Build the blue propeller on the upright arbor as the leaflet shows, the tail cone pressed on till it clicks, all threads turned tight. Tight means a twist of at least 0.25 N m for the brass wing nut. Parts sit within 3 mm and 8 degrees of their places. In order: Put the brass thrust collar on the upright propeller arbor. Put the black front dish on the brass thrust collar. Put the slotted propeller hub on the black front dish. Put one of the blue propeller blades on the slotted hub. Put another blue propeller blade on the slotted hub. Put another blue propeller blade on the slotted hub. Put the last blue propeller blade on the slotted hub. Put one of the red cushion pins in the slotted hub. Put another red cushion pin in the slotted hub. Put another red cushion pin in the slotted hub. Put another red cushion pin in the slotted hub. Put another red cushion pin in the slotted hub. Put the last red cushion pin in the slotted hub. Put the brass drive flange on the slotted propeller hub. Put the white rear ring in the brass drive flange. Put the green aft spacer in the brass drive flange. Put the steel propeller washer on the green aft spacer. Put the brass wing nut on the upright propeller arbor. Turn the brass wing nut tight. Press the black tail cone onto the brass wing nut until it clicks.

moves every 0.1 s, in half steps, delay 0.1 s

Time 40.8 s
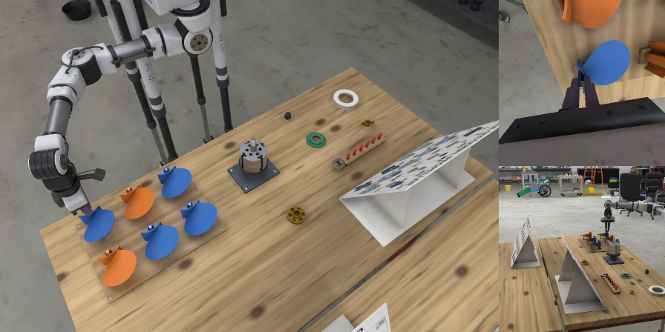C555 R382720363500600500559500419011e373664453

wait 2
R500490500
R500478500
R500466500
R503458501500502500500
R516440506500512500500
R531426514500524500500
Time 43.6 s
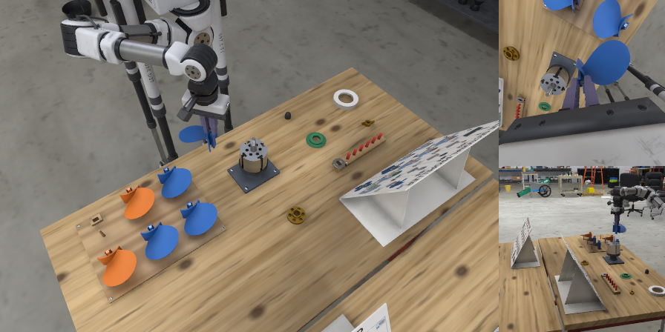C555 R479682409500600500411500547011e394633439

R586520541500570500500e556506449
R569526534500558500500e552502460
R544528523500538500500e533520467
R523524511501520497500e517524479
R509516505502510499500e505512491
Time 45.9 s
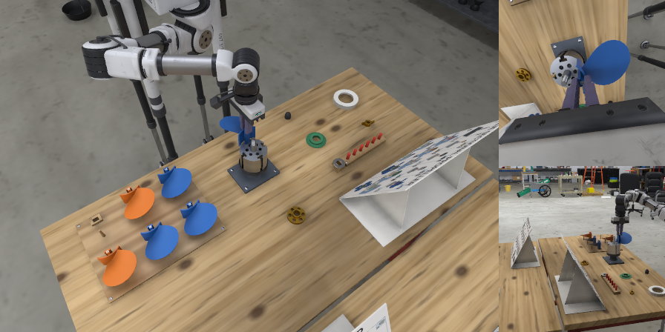C555 R495694417498600500441499581011e406638427

R500544500
R500546500
R500542500
R500530500
R500520500
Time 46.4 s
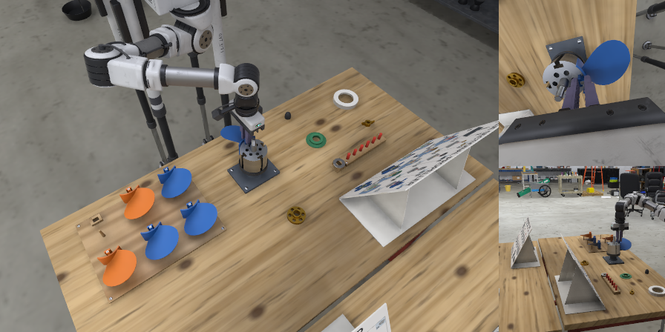C555 R495705417498600500441499580011e406642425

R500510500
hold
R500500500
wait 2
R500500500500500500510
R500500500500500500505
hold
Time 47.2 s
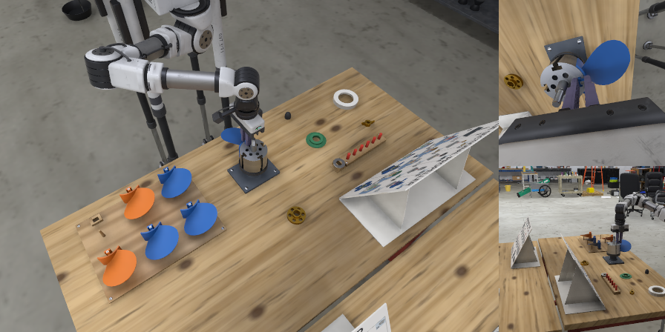C555 R495706417498600500441499580012e406643425

hold
hold
hold
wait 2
R497484499
R492466497
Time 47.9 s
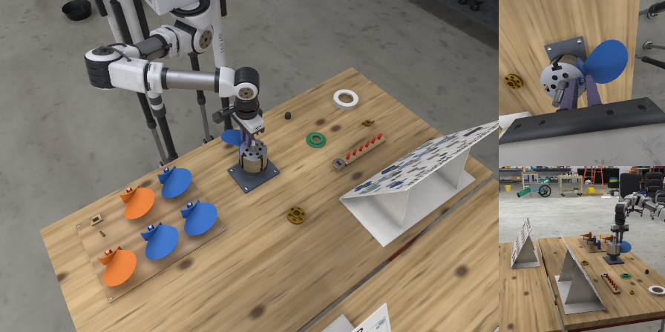C555 R495704417498600500441499580016e406642425

R466458485e470494521
R440460471
R417472455
R406484445500500500510
R402496438
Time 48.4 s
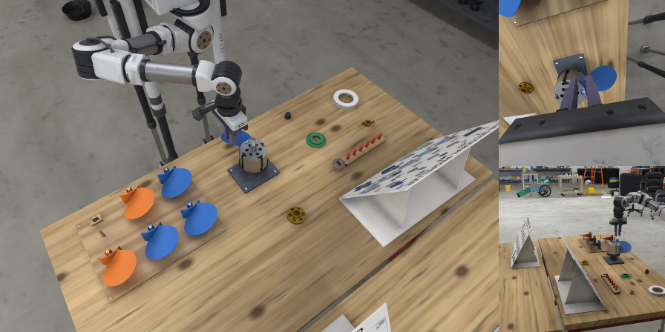C555 R476697406499600500441499581016e393642435

R404504432
R410510425499502498500e460528532
R413512424e471528523
R416516420e480524514
R421518418e489520505
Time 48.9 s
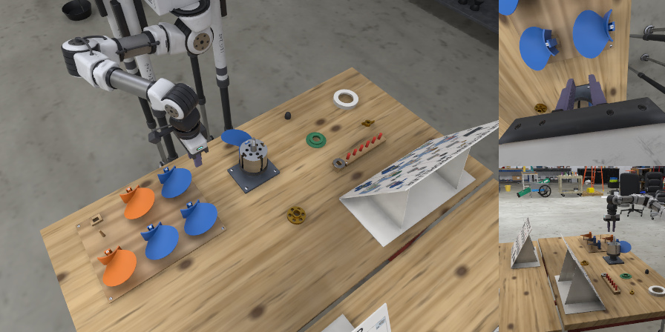C555 R453699386500600501441499581026e383649443

R426522413
R430526411
R435528409
R441532406
R447538406
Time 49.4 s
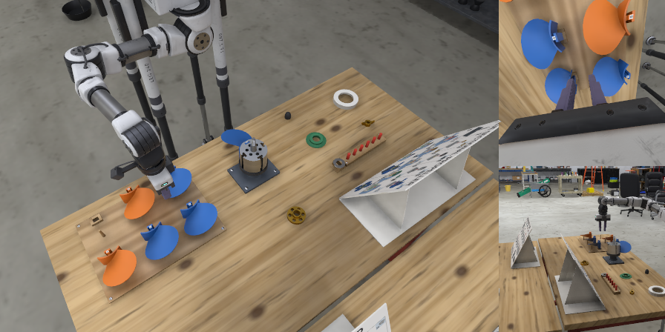C555 R436706365500600501441499581026e386654439

R457542412
R472538436
R487532464
R497518484
R501506493497500499500
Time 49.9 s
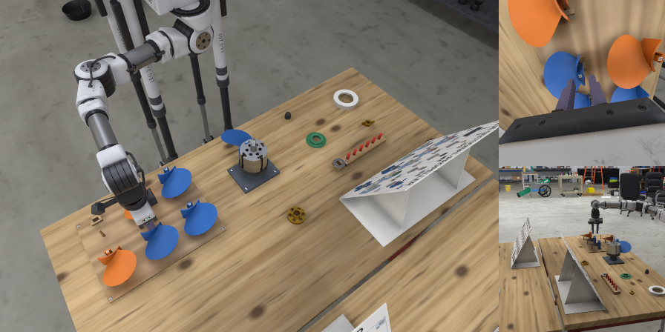C555 R429715351500600501441499581026e391659432

hold
hold
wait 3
R500508500
R498518501
R498526501
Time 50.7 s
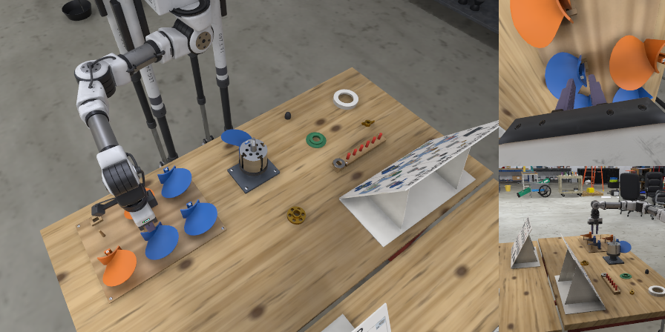C555 R429716350500600500441500581026e391660432

R500528500
R500518500
R500506500
hold
R500500500498500501474
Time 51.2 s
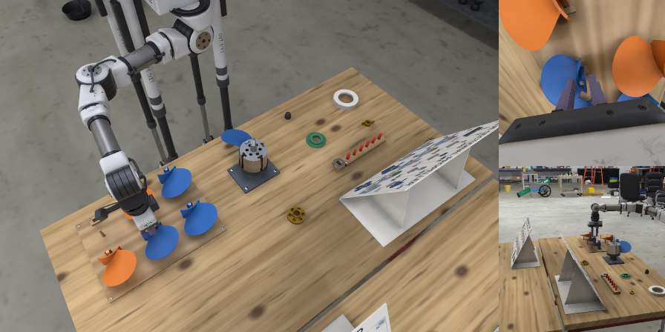C555 R429720351500600500441500581026e391662432

hold
hold
hold
hold
hold
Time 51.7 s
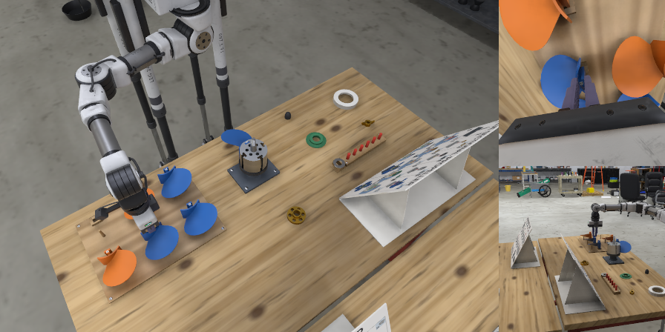C555 R429720350500600499441501581011e391662433

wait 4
R500488500
R500476500
R500464500
R504456503500494500500
R514450511500472500500
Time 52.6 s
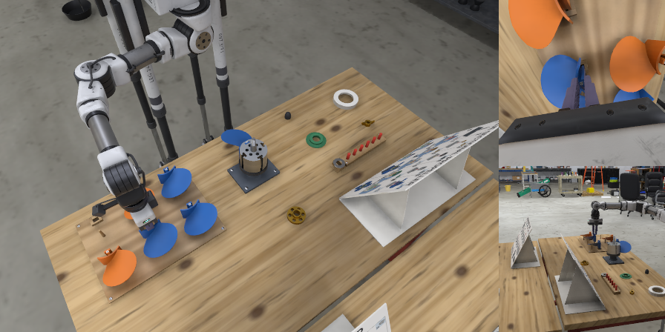C555 R429713351500600499440500580011e391658433

R525444521500446500500
R537446531501422502500
R544452537500408500500e496488506
R547462540500402500500
R547468540500400500500
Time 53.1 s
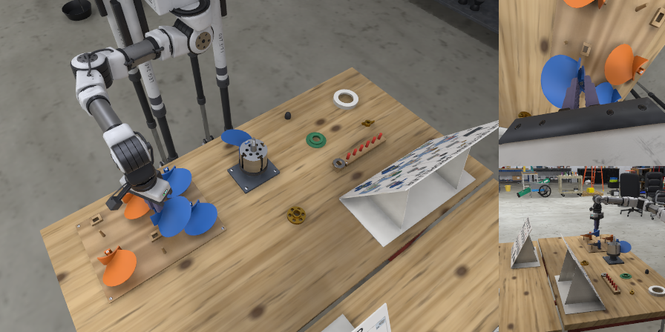C555 R440700360500600499401500513011e390653434

R549470539500398500500
R547474540500398500500
R547476540500400500500
R547478540500400500500e504484500
R547480540500400500500e508476498
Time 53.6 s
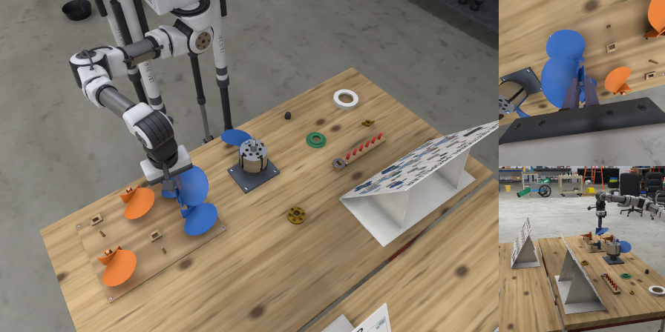C555 R452694369500600499424499435011e391651434

R547482540501398502500e509484496
R547484540500398500500e511498490
R547486540502400499500e510480498
R547486540500400500500e512478497
R547486540500400500500e514492491
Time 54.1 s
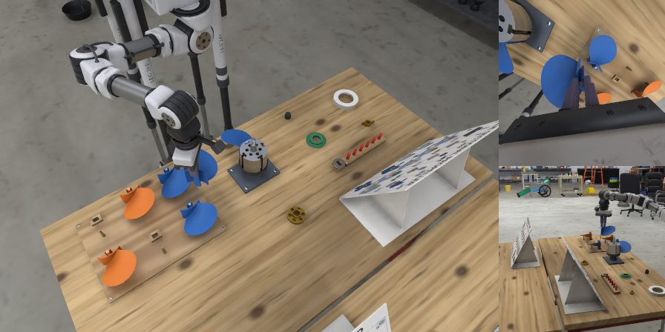C555 R464690380500600499507499400011e393646434

R547488540500398500500
R547490540500398500500e517488490
R547490540500400500500e518482491
R547492540500400500500e520494486
R547494540500400500500
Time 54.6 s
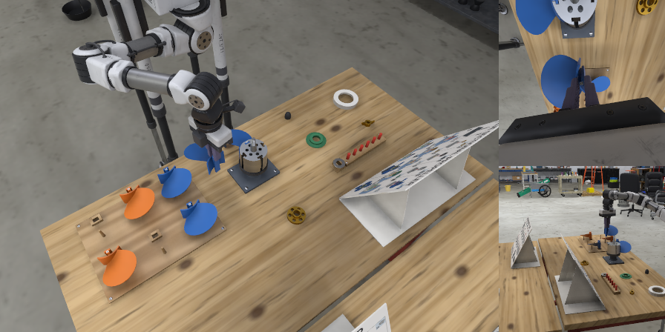C555 R478687392500600499589500454011e397645431

R547496540501400502500e524492484
R547498540500398500500e526488485
R547500540500400500500e526502481
R543506535500408500500
R536510530500422500500e524506484
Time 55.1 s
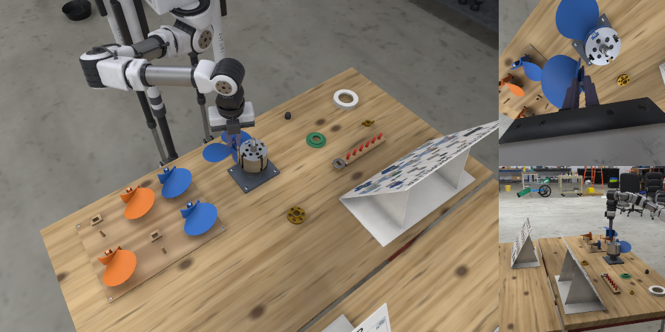C555 R489687401500600499594500533011e404646426

R525512521500446500500e514488496
R516514515500468500500e509484500
R507510506500486500500e504496498
Re502500499
R500500500500500500500
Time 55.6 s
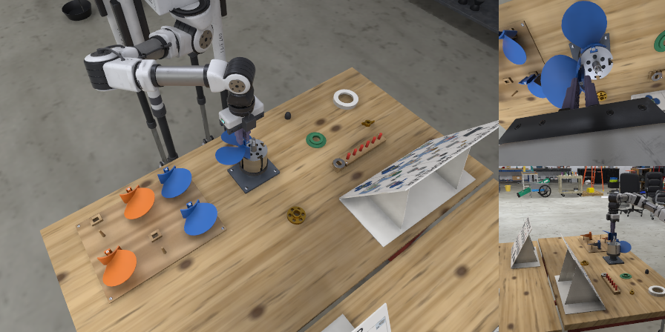C555 R493690404500600500581500559011e406644425

hold
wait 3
R500502500499498503500
R501504502497498504500
R501508502
R498512501
